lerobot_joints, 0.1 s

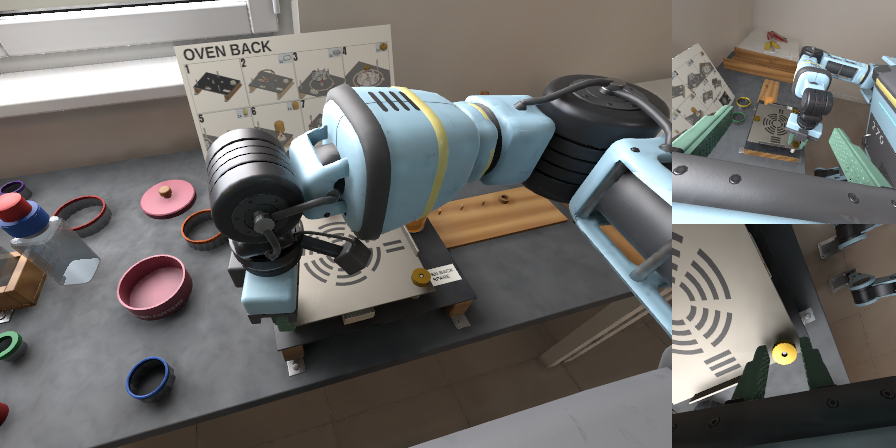R joints 116 16 -89 110 -91 92 -163, 400 -6 906, -1 -1 -100, -98 21 0, 35. L joints 96 42 -19 92 -57 91 -32, 499 209 1220, 0 -95 -33, -100 0 0, 110. Torso joints 388. Base. Head -14 49. Camera 197 -19 1289, 64 -16 -75, -25 -97 0
{"right_j1.pos": 116.5, "right_j2.pos": 15.5, "right_j3.pos": -89.0, "right_j4.pos": 110.2, "right_j5.pos": -91.0, "right_j6.pos": 91.8, "right_j7.pos": -163.3, "right_grip.pos": 32, "left_j1.pos": 95.8, "left_j2.pos": 41.8, "left_j3.pos": -18.7, "left_j4.pos": 92.1, "left_j5.pos": -57.5, "left_j6.pos": 90.7, "left_j7.pos": -32.4, "left_grip.pos": 100, "t1.pos": 388.4, "forward.pos": 0.0, "left.pos": 0.0, "turn_left.pos": 0.0, "pan.pos": -14.4, "tilt.pos": 48.7}

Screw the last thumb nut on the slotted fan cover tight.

{"right_j1.pos": 116.5, "right_j2.pos": 15.5, "right_j3.pos": -89.0, "right_j4.pos": 110.2, "right_j5.pos": -91.0, "right_j6.pos": 91.8, "right_j7.pos": -163.4, "right_grip.pos": 0, "left_j1.pos": 95.8, "left_j2.pos": 41.8, "left_j3.pos": -18.7, "left_j4.pos": 92.1, "left_j5.pos": -57.5, "left_j6.pos": 90.7, "left_j7.pos": -32.4, "left_grip.pos": 100, "t1.pos": 388.4, "forward.pos": 0.0, "left.pos": 0.1, "turn_left.pos": 0.0, "pan.pos": -14.4, "tilt.pos": 48.7}
